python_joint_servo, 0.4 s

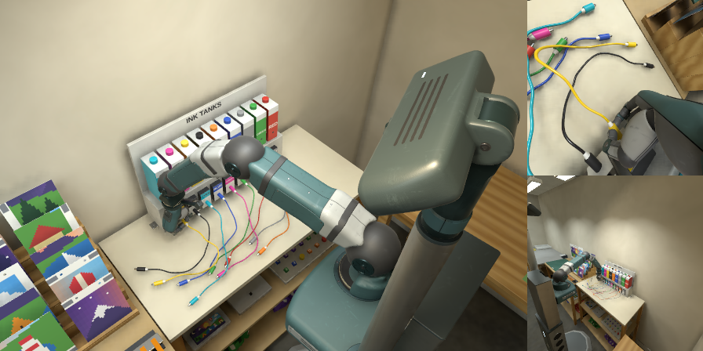R joints -11 67 72 34 -81, 652 84 41, 12 -58 -80, 5 81 -58, 1, tips 18 34 106, 19 55 108, 6 45 63. Torso joints 788. Base. Camera -110 531 1197, 46 -50 -74, -73 -68 1
arm.servo_j([-0.192, 1.167, 1.261, 0.586, -1.412])
arm.gripper.move(0.001)
arm.move_thumb(0.018, 0.034, 0.106)
arm.move_index(0.019, 0.055, 0.108)
arm.move_middle(0.006, 0.045, 0.063)
torso.move(0.788)
base.move(0.000, 0.000, 0.000)

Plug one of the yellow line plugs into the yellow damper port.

arm.servo_j([-0.190, 1.174, 1.249, 0.578, -1.446])
arm.gripper.move(0.000)
arm.move_thumb(0.020, 0.058, 0.092)
arm.move_index(0.025, 0.030, 0.084)
